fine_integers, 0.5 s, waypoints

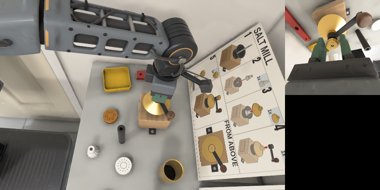R 669 159 928, 0 0 -100, -13 -99 0, 35. Camera 596 -111 1380, 5 49 -87, 100 5 8
66868,15887,92846,31304,-2069,42,3485

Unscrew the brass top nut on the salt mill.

66861,15889,92895,25754,-18004,31,3485
